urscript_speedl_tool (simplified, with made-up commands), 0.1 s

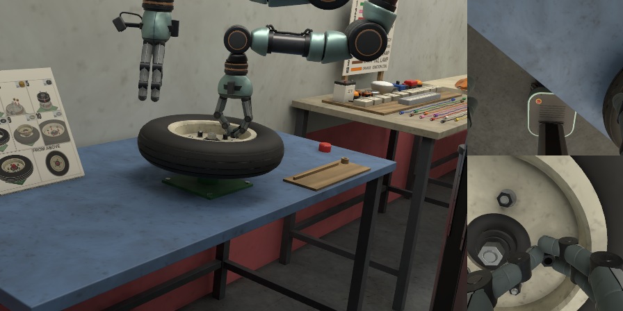R 33 371 1562, 5 100 -1, 95 -5 -29, 0, tips 0 -10 144, 12 2 144, -12 13 147. L -139 213 1212, 0 100 0, -1 0 100, 126, tips 0 75 145, 12 -74 147, -12 -74 147. Base. Camera 528, 2 27 96, 100 -9 0

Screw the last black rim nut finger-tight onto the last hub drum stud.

right: speedl(in_tool([-0.001, -0.011, 0.025, 0.00, 0.00, 0.00]), a=5)
right: rq_move(255)
right: set_thumb([0.000, 0.000, 0.000])
right: set_index([0.000, 0.000, 0.000])
right: set_middle([0.000, 0.000, 0.000])
left: speedl(in_tool([0.000, 0.000, 0.000, 0.00, 0.00, 0.00]), a=5)
left: rq_move(0)
left: set_thumb([0.000, 0.000, 0.000])
left: set_index([0.000, 0.000, 0.000])
left: set_middle([0.000, 0.000, 0.000])
set_base([0.000, 0.000, 0.00])
